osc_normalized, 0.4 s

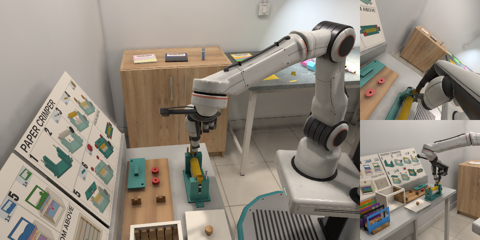R 534 152 125, -1 -2 -100, 16 -99 1, 0, tips 21 52 176, 23 80 178, 10 64 90, -14 60 79, -31 59 73. Base. Camera 511 891 678, 8 -85 -53, -100 -9 -1

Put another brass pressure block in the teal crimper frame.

[-0.003, -0.003, -0.096, -0.001, 0.006, -0.002, 1.00, 0.000, 0.000, 0.000, 0.000, 0.000, 0.000, 0.000, 0.000, 0.000, 0.000, 0.000, 0.000, 0.000, 0.000, 0.000, 0.000, 0.000, 0.000]
